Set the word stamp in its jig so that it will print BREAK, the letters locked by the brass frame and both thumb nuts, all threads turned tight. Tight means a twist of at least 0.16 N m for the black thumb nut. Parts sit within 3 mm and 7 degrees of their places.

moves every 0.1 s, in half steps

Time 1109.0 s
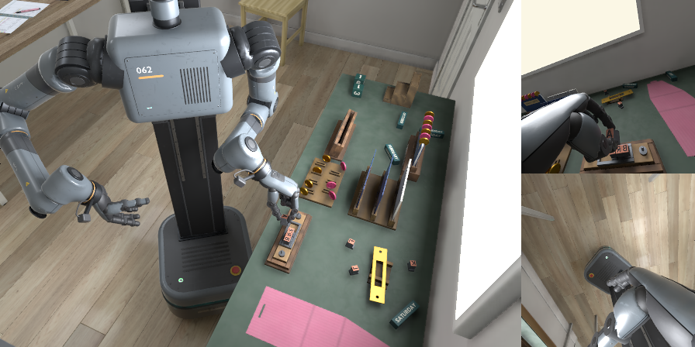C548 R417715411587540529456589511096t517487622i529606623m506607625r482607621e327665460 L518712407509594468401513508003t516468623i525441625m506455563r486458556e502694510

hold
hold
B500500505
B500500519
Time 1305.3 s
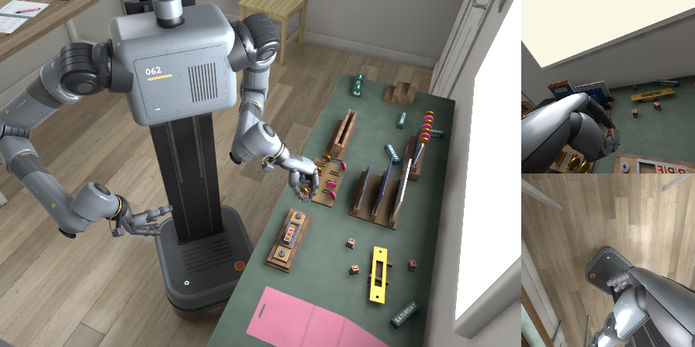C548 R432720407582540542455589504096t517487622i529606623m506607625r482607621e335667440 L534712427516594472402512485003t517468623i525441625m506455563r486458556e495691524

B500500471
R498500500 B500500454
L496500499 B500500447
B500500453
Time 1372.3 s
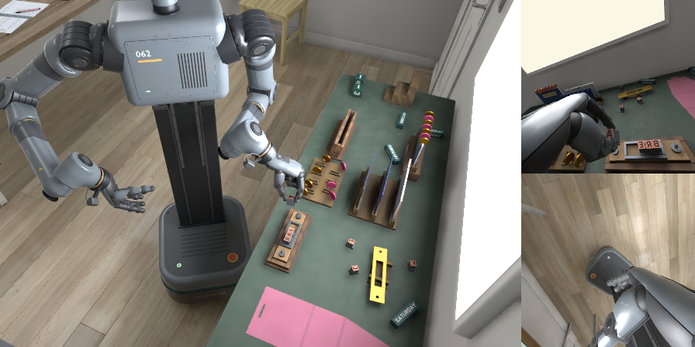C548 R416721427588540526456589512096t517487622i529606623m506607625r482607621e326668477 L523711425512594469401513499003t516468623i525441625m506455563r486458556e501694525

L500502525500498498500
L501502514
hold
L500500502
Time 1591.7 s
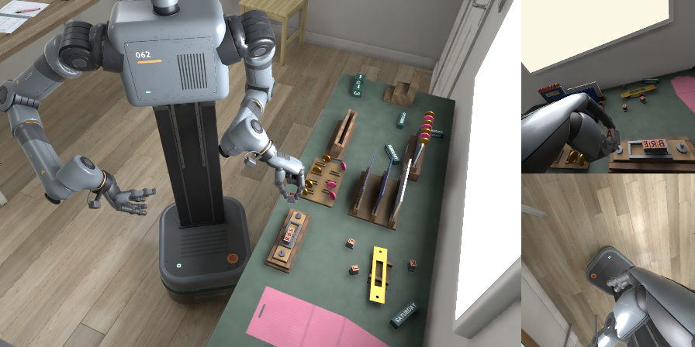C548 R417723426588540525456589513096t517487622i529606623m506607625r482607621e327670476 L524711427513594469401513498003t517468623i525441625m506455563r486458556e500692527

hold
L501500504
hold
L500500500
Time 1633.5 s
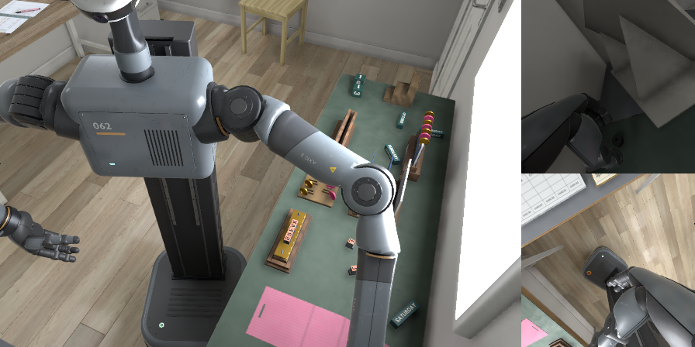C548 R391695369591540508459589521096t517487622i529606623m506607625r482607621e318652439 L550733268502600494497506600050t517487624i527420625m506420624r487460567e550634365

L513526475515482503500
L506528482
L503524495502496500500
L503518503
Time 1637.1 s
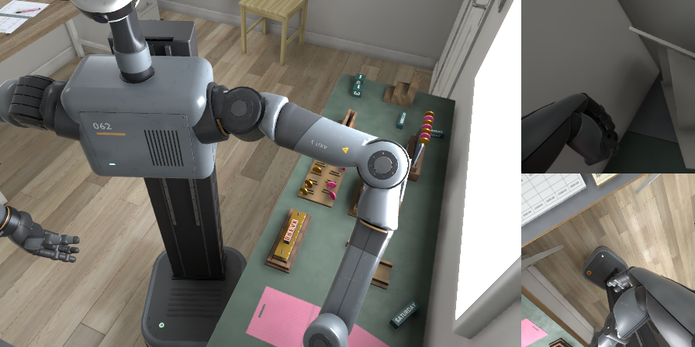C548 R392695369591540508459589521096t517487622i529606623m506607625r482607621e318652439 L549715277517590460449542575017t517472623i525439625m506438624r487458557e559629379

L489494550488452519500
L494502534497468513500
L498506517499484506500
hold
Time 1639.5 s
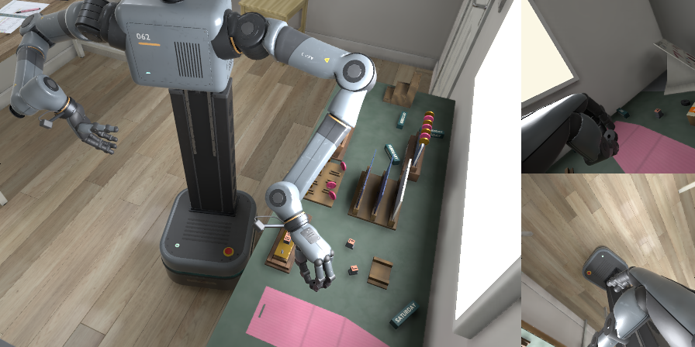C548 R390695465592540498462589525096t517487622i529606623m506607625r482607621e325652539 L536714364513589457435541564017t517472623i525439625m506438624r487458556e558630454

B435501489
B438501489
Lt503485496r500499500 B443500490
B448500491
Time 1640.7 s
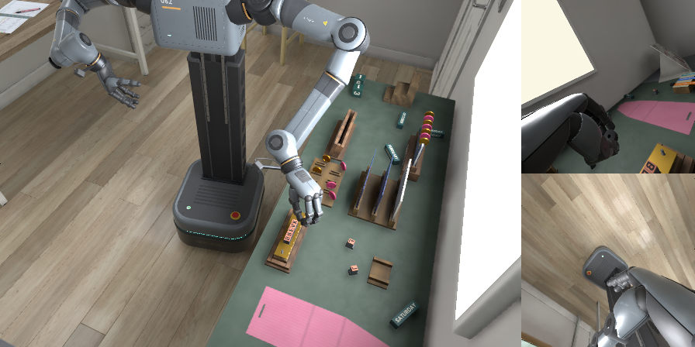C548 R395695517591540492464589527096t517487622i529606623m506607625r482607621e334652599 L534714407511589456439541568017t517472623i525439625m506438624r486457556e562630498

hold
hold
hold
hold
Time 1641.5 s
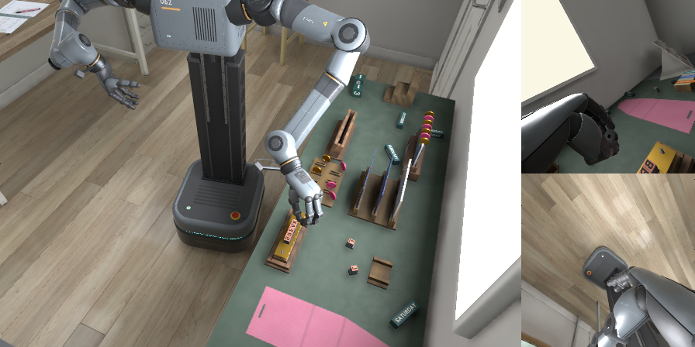C548 R395695516591540492464589527096t517487622i529606623m506607625r482607621e334652598 L534715408510591459434537566017t517472623i525439625m506438624r486457556e562630498

L499508539521464518500
L498516556530450524500
L498526564538440524500
L498536564542438521500e482502475
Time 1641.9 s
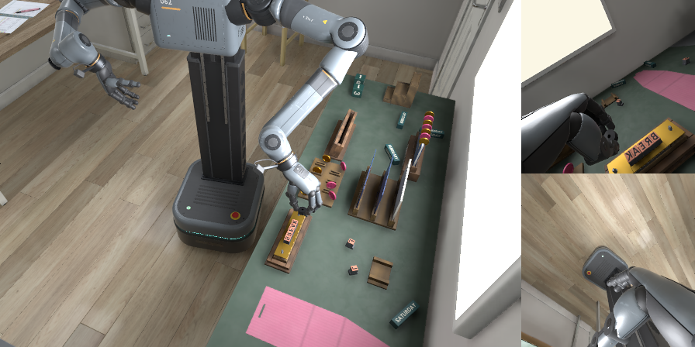C548 R394695516591540492464589527096t517487622i529606623m506607625r482607621e334652598 L534720421505599484409511540017t517472623i525439625m506438624r486457556e561630497

L497542550536450514500
L499544531527468508500
L500540516
L499528506504496501500
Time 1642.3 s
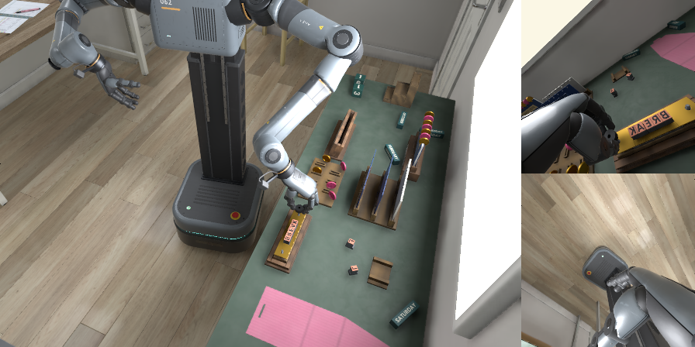C548 R394695516591540492464589527096t517487622i529606623m506607625r482607621e334652598 L533728428501600500402501521017t517472623i525439625m506438624r486457556e557633492

L500514502
hold
hold
L500504498500500498500
L500508498
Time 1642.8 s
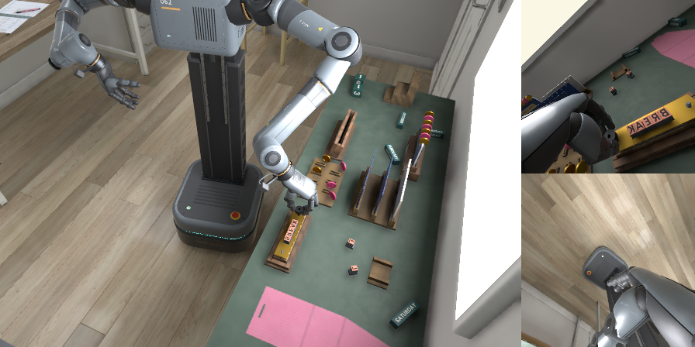C548 R394695516591540492464589527096t517487622i529606623m506607625r482607621e334652598 L533730428501600500402501521017t517472623i525439625m506438624r486457556e556634492

L500508500
L502504500
L500504500
L500506500
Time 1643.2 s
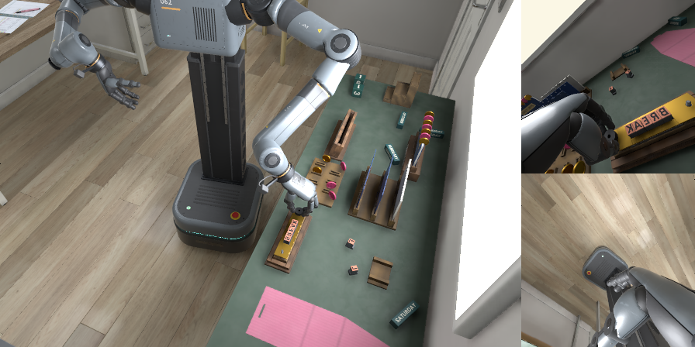C548 R394695516591540492464589527096t517487622i529606623m506607625r482607621e334652598 L533731428501600500402501521017t517472623i525439625m506438624r486457556e556635491

L500506500
L500504500
Lt501485496
hold
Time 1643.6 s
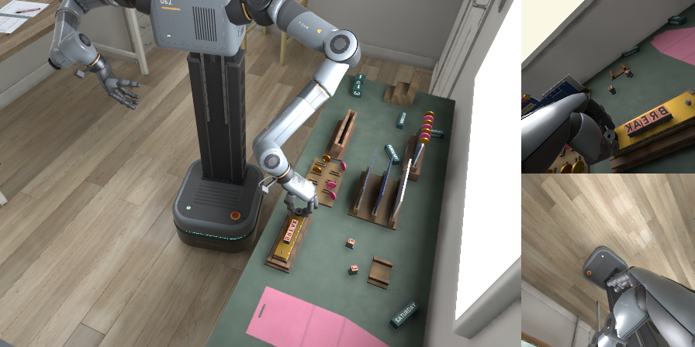C548 R394695516591540492464589527096t517487622i529606623m506607625r482607621e334652598 L533732427501600500402501521017t517472623i525439625m506438624r486457556e556636491

hold
L500496500
L500490500
L500490502
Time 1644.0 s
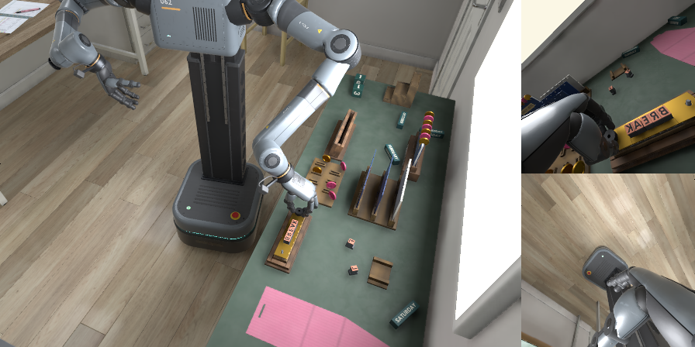C548 R395695516591540492464589527096t517487622i529606623m506607625r482607621e334652598 L533731428501600500402501521017t516472623i525439625m506438624r486457556e556635491

hold
L502502502
L502508500
L500508500
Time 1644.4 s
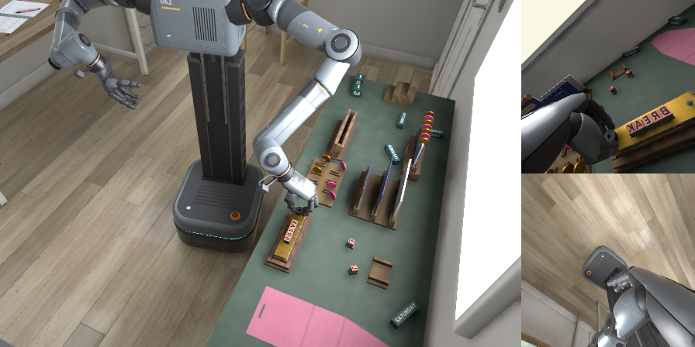C548 R394695516591540492464589527096t517487622i529606623m506607625r482607621e334652598 L534731428501600500402501521017t516472623i525439625m506438624r486457556e556635492

L500506500
hold
hold
hold
L500504500
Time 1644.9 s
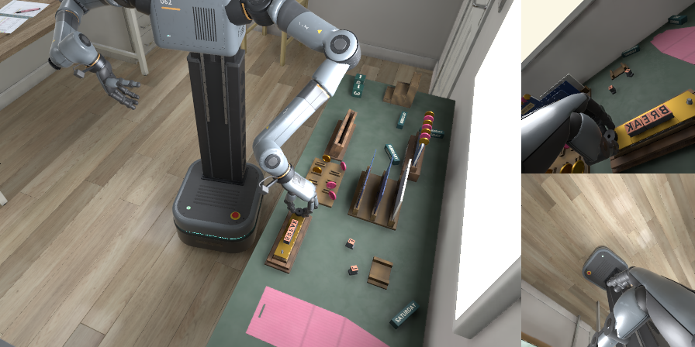C548 R394695516591540492464589527096t517487622i529606623m506607625r482607621e334652598 L534732428501600500402501521017t516472623i525439625m506438624r486457556e556636492

L500508500500504500500
L500508502500522500500t503484496i499510497m500507498
L498504502500546500500
L500502500500574502500e530472534
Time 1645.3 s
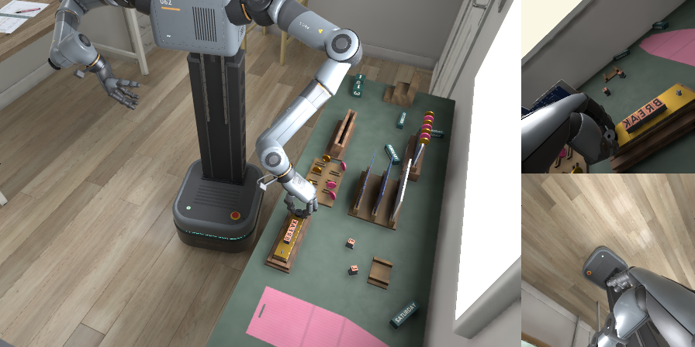C548 R394695516591540492464589527096t517487622i529606623m506607625r482607621e334652598 L533733428502600500407502538017t517472623i525439625m506438624r486457556e558635494

L498502500500598502500
L498502502500606500500
L498502502500606500500
L498502502498608502500e522468540
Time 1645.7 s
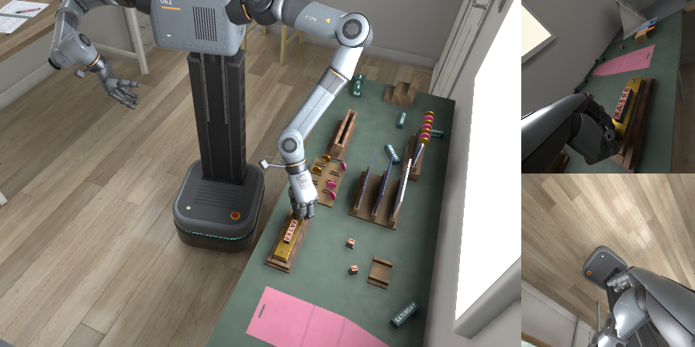C548 R395695516591540492464589527096t517487622i529606623m506607625r482607621e334652598 L533734428501600501460500592017t518472624i525439625m506438624r486457556e565628504

L498500502498608502500
L498500502500608502500
L501502504500608502500
L503502503500608502500
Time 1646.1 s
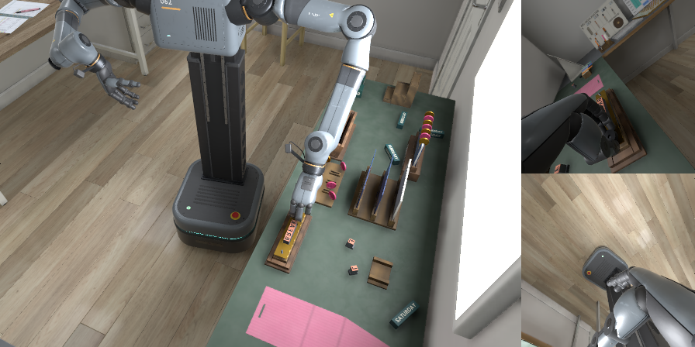C548 R394695516591540492464589527096t517487622i529606623m506607625r482607621e334652598 L532734429501600500540499592017t518472624i525439625m506439624r486457556e568626509

L503502505502608502500
L501504504502608500500t499485495m500505497
L500504502502608500500
L502502502502608500500
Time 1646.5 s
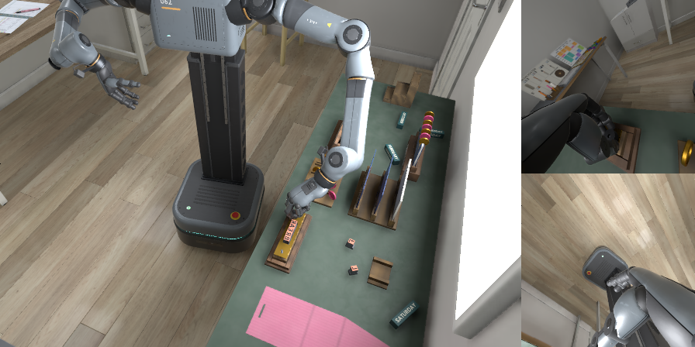C548 R394695516591540492464589527096t517487622i529606623m506607625r482607621e334652598 L533734430501600500595499533017t517471623i525438625m506438624r486457556e564635503

L504500501502608500500
L504500499502606500500
L504502499502606498500
L504500499500606498500
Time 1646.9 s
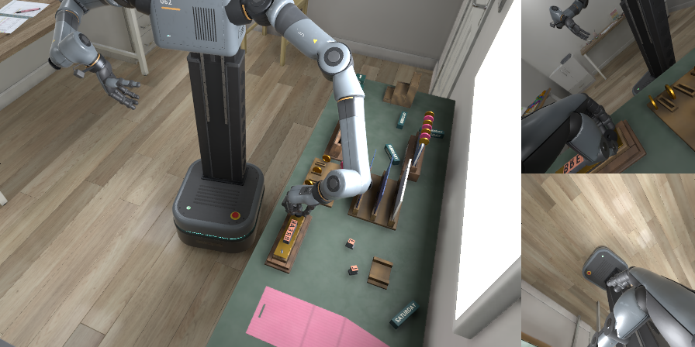C548 R394695516591540492464589527096t517487622i529606623m506607625r482607621e334652598 L534734429501600500588499453017t516471623i525439625m506437624r486457556e550644488

L504500499500606498500
L502500498502606498500
L502500498502606498500t504485496m500508497
L502500498500608498500e467470473
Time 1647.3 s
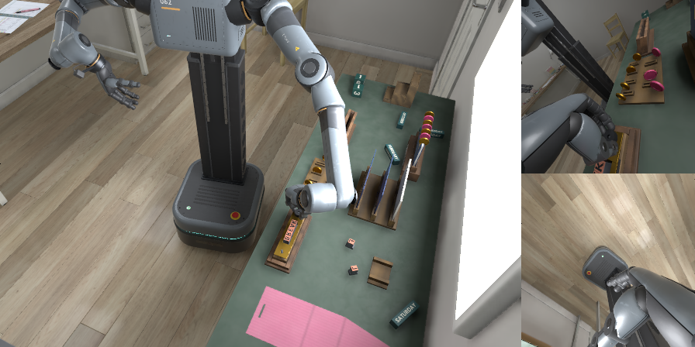C548 R394695516591540492464589527096t517487622i529606623m506607625r482607621e334652598 L534734429502600501526500403017t516472623i525439625m506437624r486457556e536645478

L502500498500606500500
L502500498500606500500
L502500498500606500500
L500500498500606500500
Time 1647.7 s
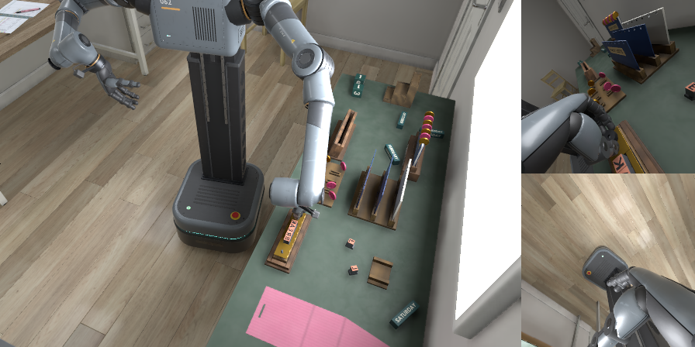C548 R394695516591540492464589527096t517487622i529606623m506607625r482607621e334652598 L535734428501600500447501415017t517472623i525439625m506438624r486457556e535636475

L500500498500606498500e513442501
L500500498500606498500
L500500498500604500500
L500500498500604500500
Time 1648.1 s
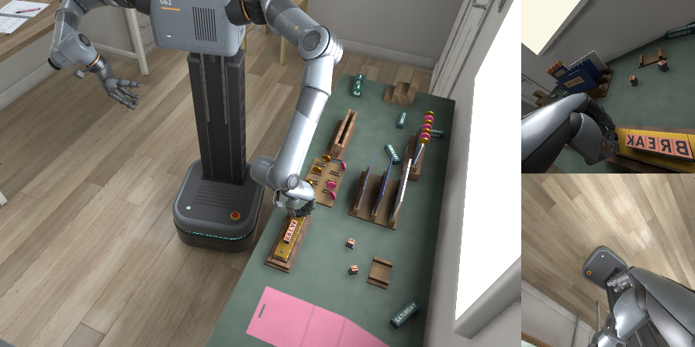C548 R394695516591540492464589527096t517487622i529606623m506607625r482607621e334652598 L534734428501600500402501481017t517472623i525439625m506438624r486457556e539624476

L500500498500606500500
L500500500500604500500
L498500500500600500500
L498500502500584500500
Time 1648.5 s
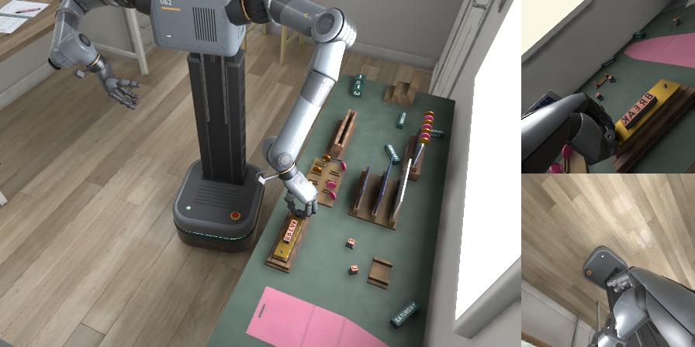C548 R394695516591540492464589527096t517487622i529606623m506607625r482607621e334652598 L533734428500600501418500558017t518472623i525439625m506438624r486457556e547616482

L498500502500560500500e531490530
L500500502500530500500
Lt500484496m500506498
hold
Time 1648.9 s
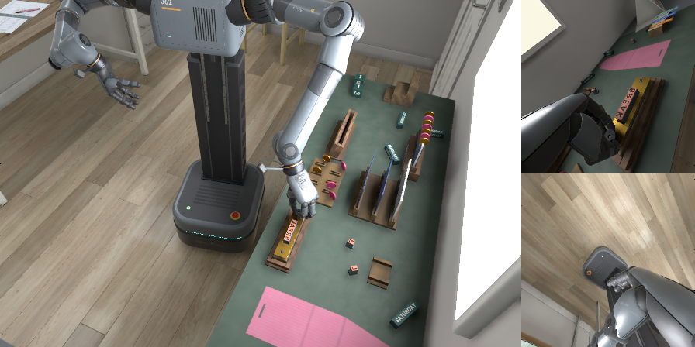C548 R395695516591540492464589527096t517487622i529606623m506607625r482607621e334652598 L533734428500600501439500579017t518472623i525439625m506438624r486457556e551614486

hold
L500500500500500500500t501492498i500505498m500503498
L500500500500496500500t501500500i500500501m500501500
L500492500500476500500t501501500i500499500m500499500
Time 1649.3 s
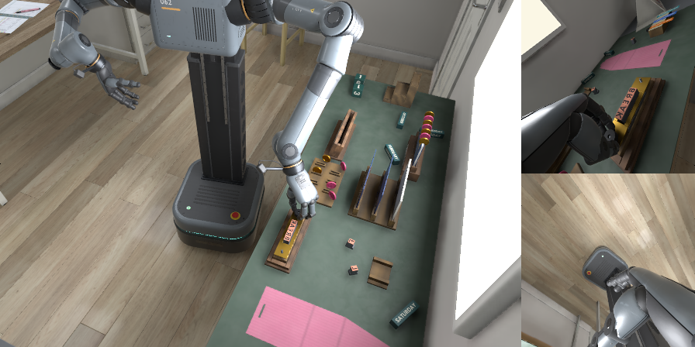C548 R394695516591540492464589527096t517487622i529606623m506607625r482607621e334652598 L533734428500600501438500578018t517473624i525438625m506437624r486457556e551614486

L502484498500452500500t501502500i500499500m500499500
L502480498500426500500i500498499m500498499
L502480500500404500500t500503500i500497500m500496500
L502488500500394500500t500507500i501490500m500491500r500501505
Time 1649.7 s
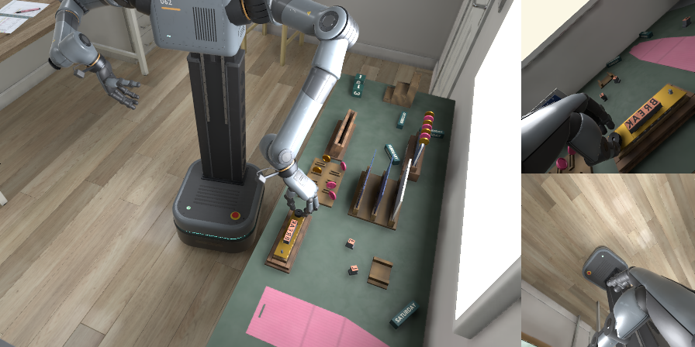C548 R394695516591540492464589527096t517487622i529606623m506607625r482607621e334652598 L534730428500600500406500535023t518475624i525436625m506435624r486457556e547617482

L502496500500392500500t499505500
L500502500500392500500r500501505
L500502500502394500500t499500500r500501505
L502500502502394500500r500501505
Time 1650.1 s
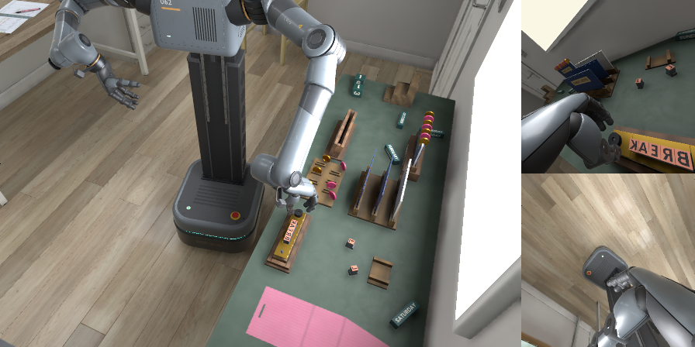C548 R394695516591540492464589527096t517487622i529606623m506607625r482607621e334652598 L534730428501600500411501455036t517480624i526427625m506428624r487459563e539626476

L502500502500394500500r500501504
L500500502500396500500
L500500502500396500500
L502500502498394500500
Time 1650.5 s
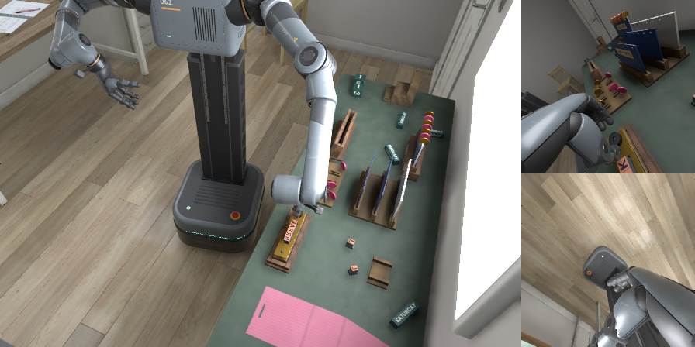C548 R394695516591540492464589527096t517487622i529606623m506607625r482607621e334652598 L534729428502600501472501404035t517479624i526427625m506427624r487460566e536637475

L502500502498394500500
L502500502500394500500
L502502502500394500500e538510530
L500500502498394500500
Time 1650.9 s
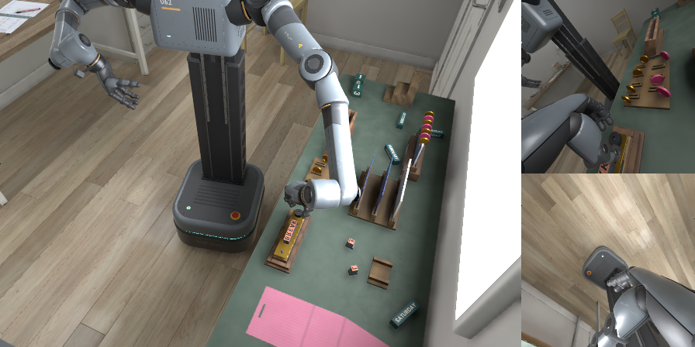C548 R394695516591540492464589527096t517487622i529606623m506607625r482607621e334652598 L534730429502600501551500414035t517479624i526427625m506427624r487460566e541643480

L500500502498394500500
L500500502498394500500
L500498502498394500500
L498498502498394500500
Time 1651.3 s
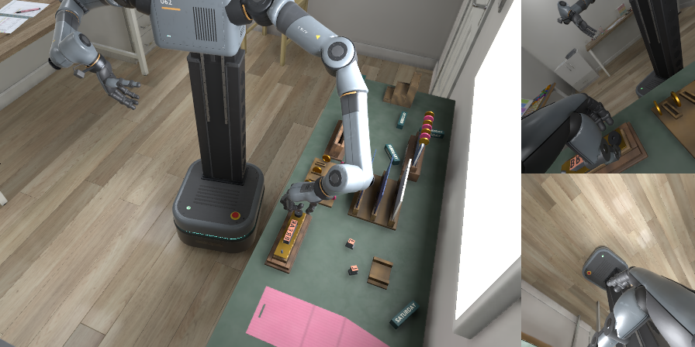C548 R395695516591540492464589527096t517487622i529606623m506607625r482607621e334652598 L534730429502600502598498479035t517479624i526427625m506427624r487460566e556639493

L497498503498394500500
L496498501498394500500
L498498500498392500500
L498500500498394498500
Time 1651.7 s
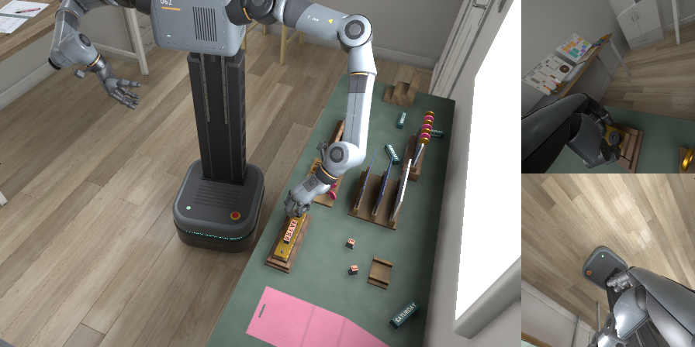C548 R395695516591540492464589527096t517487622i529606623m506607625r482607621e334652598 L533730429501600503582498557035t517479624i526427625m506427624r487460566e567630508

L496500501498398498500
L494498501498414498500
L494496499498434498500e490456484
L496496499498442498500
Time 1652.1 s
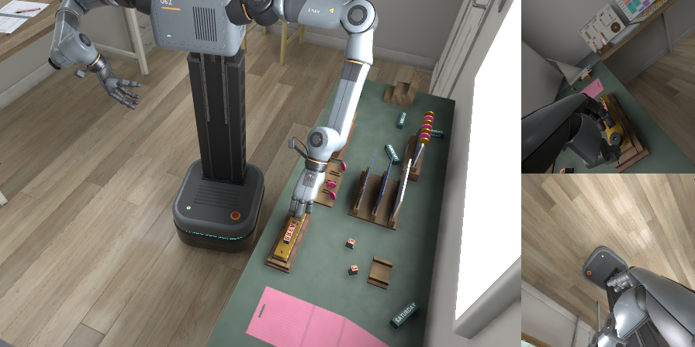C548 R394695516591540492464589527096t517487622i529606623m506607625r482607621e334652598 L532729429500600501529499596035t517479624i526427625m506427624r487460566e567621508

L501502504500434498500
L500500500500416500500e486498475
L498502500502400500500
L496500501502394498500
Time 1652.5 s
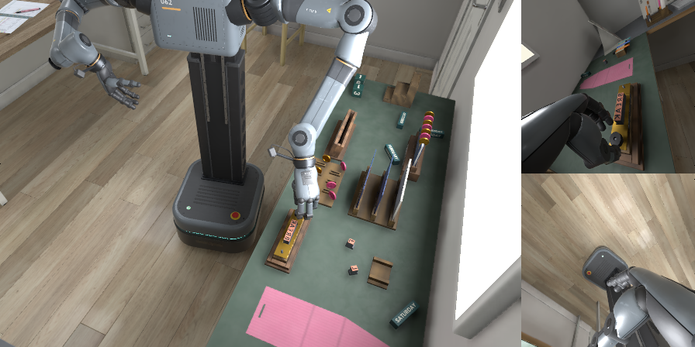C548 R395695516591540492464589527096t517487622i529606623m506607625r482607621e334652598 L533730429499600500467499594035t517479624i526427625m506427624r487460566e564620503

L496502501502394498500e467520444
L498504500502394498500
L496506499501404496500
L496514501502424498500e458526450
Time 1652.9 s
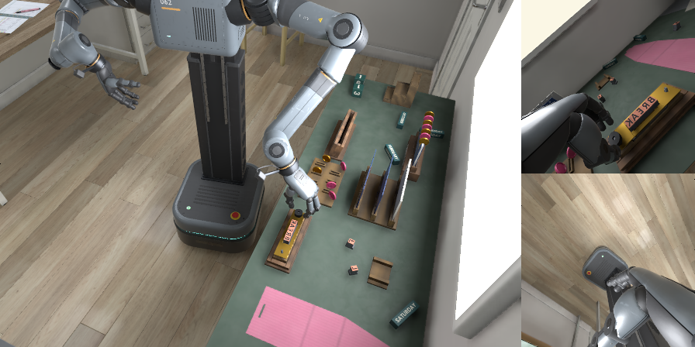C548 R394695516591540492464589527096t517487622i529606623m506607625r482607621e334652598 L533730428500600500410500543035t517479624i526427625m506427624r487460566e556625491

L498516500502448498500
L498514498502476498500
L498512500500494500500
hold
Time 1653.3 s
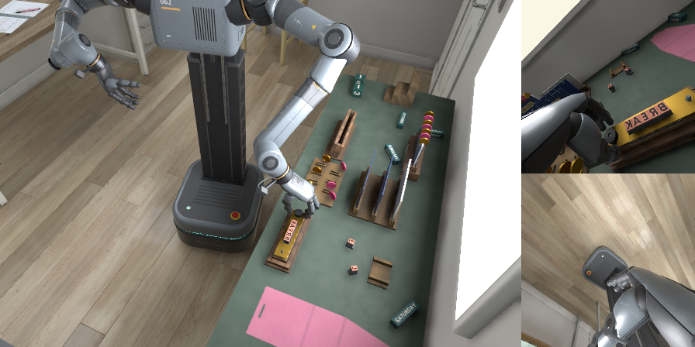C548 R394695516591540492464589527096t517487622i529606623m506607625r482607621e334652598 L533734428501600500402501520035t517479624i526427625m506427624r487460566e552629486

hold
hold
L498500498500502500500t500498500i500503500m500501501
Lt500495500i499506500m500504501
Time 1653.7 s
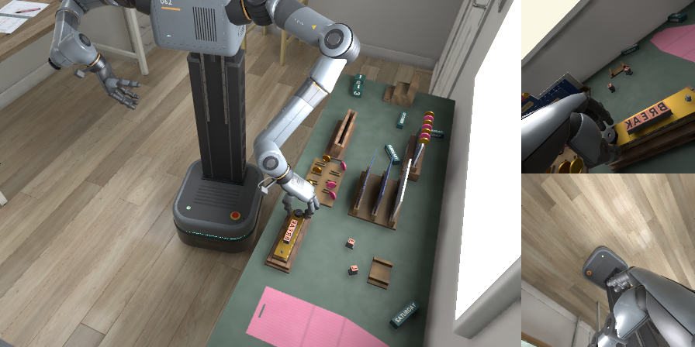C548 R394695516591540492464589527096t517487622i529606623m506607625r482607621e334652598 L533734428501600500402501521035t517479624i526428625m506427624r487460566e552629486

L500500500500504500500t500495500m500505500
L500500500500506500500t500495500i499506500m500506500
L500500502500506500500t500496500i499506500m500506500
L500500500500510500500t500496500i499506500m500505500
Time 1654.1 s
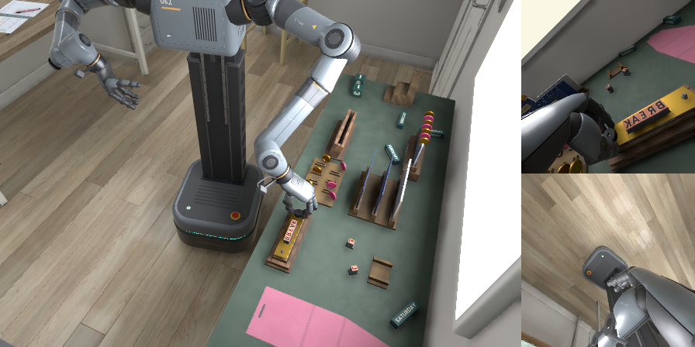C548 R395695516591540492464589527096t517487622i529606623m506607625r482607621e334652598 L533734428501600500403501524022t517473624i525435625m506434625r487460566e552628487

L500500500500522500500t500496500i500501500m500506500
L498500502500538500500t500499500i500503499m500502499
L498500502500566500500t501493498i500506498m500504498r500500499
L498502502500592500500t501487496i499509497m500506496r500500497e539474544
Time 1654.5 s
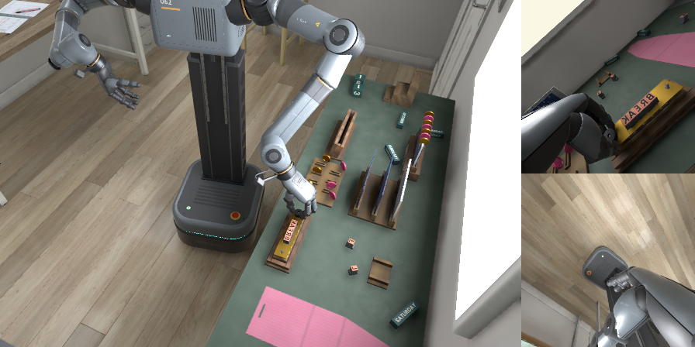C548 R394695516591540492464589527096t517487622i529606623m506607625r482607621e334652598 L533734428501600500415501553019t517472624i525436625m506436625r487460566e556627491

L498500502500604502500t501484495i499510497m500508497
L498500502498608502500t501484495r500500497
L500498502498608502500m500508497r500500497
L500498502500604502500
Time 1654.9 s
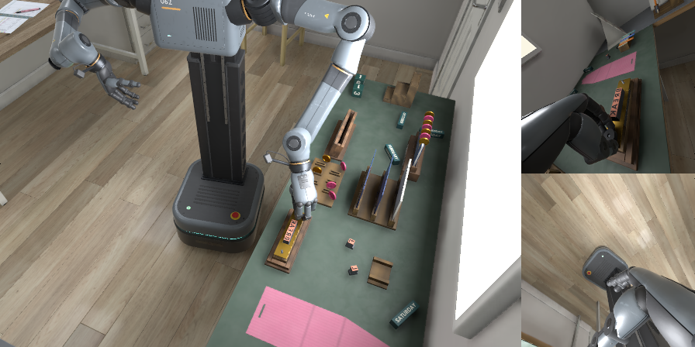C548 R395695516591540492464589527096t517487622i529606623m506607625r482607621e334652598 L532734429501600500479500598017t516470623i525437625m506437625r487460562e564622502

L500498502500586500500r500500497
L501498504500564502500
L501500504500554502500t503485496r500499497
L503500503500554500500
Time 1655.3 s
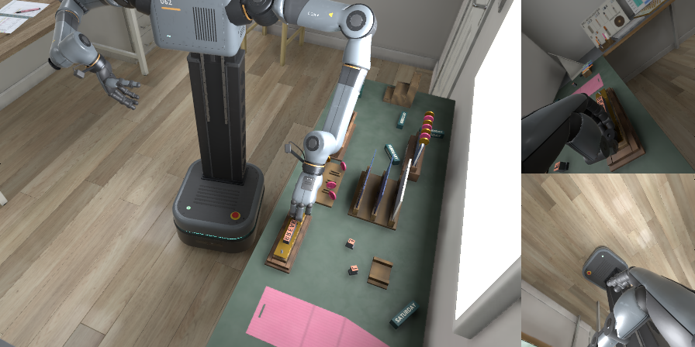C548 R394695516591540492464589527096t517487622i529606623m506607625r482607621e334652598 L532734429501600501534499594016t517470623i525437625m506438624r487459559e567625508

L503500503500570502500
L500502502502590502500t499486495i499512496m500506497r500499498
L500502502502602500500
L500502502502608500500
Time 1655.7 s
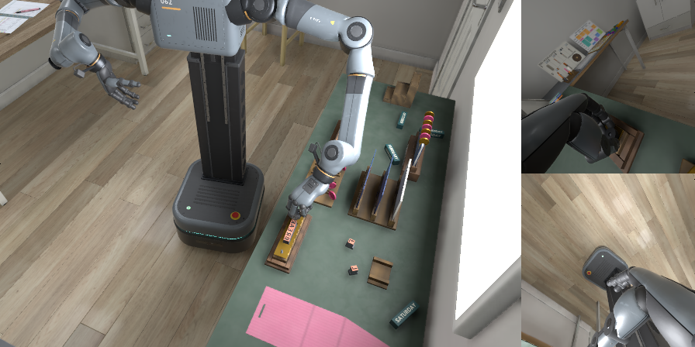C548 R395695516591540492464589527096t517487622i529606623m506607625r482607621e334652598 L533734429501600500583499555016t519469623i525435625m506437625r487458557e567636509

L500502500504610499500
L502500500502608500500
L503500497502608500500
L502500498502608498500
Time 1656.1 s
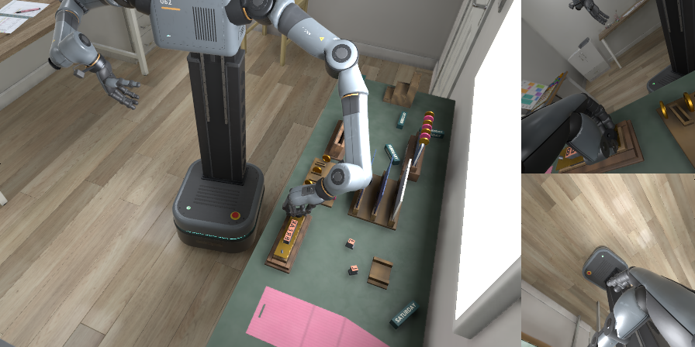C548 R394695516591540492464589527096t517487622i529606623m506607625r482607621e334652598 L534734429501600500597500475017t516470623i525437625m506437624r486458556e555646494

L502500498502606498500
L499500496500606498500i499509497r500499500
L499498496500608498500
L499498496500608498500
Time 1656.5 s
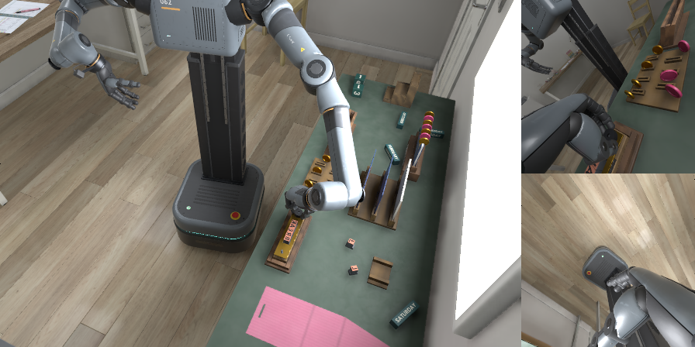C548 R394695516591540492464589527096t517487622i529606623m506607625r482607621e334652598 L534734429501600500548500413017t516471623i525438624m506437624r486457556e538649480

L497498497500608498500
L497498497500606498500
L497498497500606498500
L495498497498608500500
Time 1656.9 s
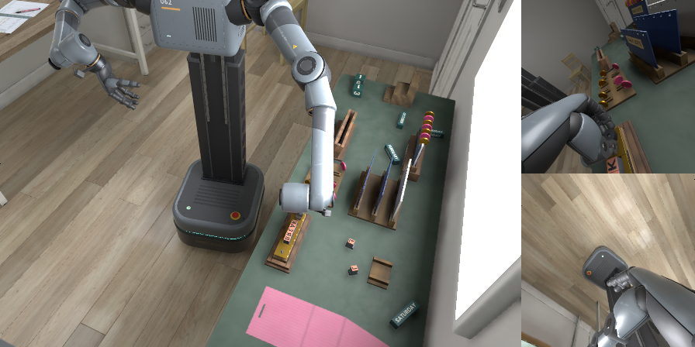C548 R395695516591540492464589527096t517487622i529606623m506607625r482607621e334652598 L534734428502600501470501405017t516471623i525438624m506437624r486457556e534642476

L496498499498608500500
L496498499500608500500
L496498501500606500500e524446507
L496498501500606500500
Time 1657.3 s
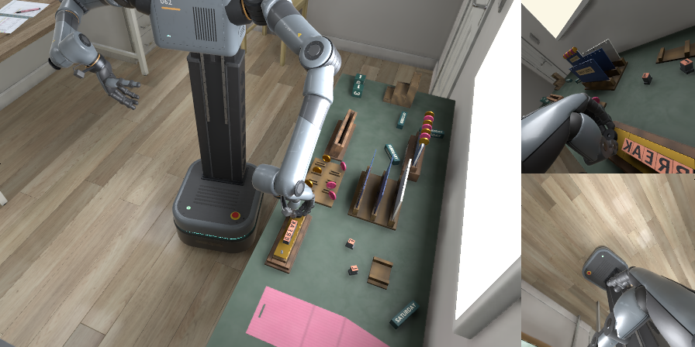C548 R395695516591540492464589527096t517487622i529606623m506607625r482607621e334652598 L534734428501600500409501458017t516471623i525438624m506437624r486457556e539631477

L497498503500606500500
L497498503500606500500
L498498502500606500500
L499498504498604500500
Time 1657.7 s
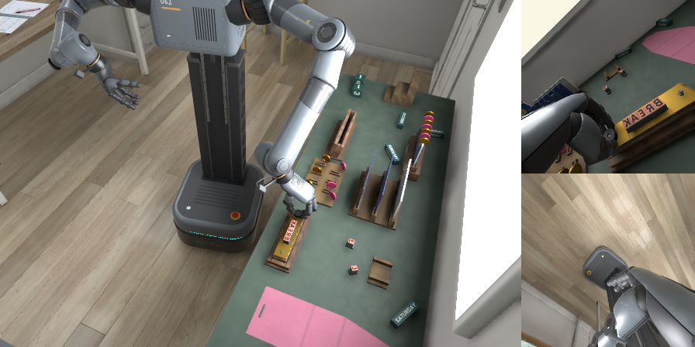C548 R395695516591540492464589527096t517487622i529606623m506607625r482607621e334652598 L533734428501600500408501538017t516471623i525437624m506437624r486457556e548622482

L499498504498586502500
L499498504500564502500
L498498502500536500500
hold
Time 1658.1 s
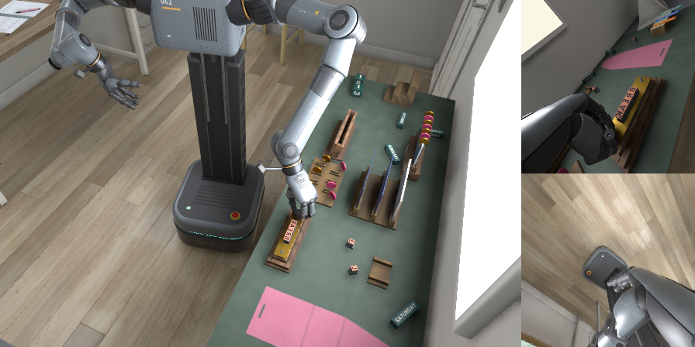C548 R395695516591540492464589527096t517487622i529606623m506607625r482607621e334652598 L532734429501600500438500579017t516470623i525437624m506437624r486457556e554617489

hold
Lt502487497i499508498m500506498
Lt501495499i500503499m500503499
Lt500501500i500499500m500499500
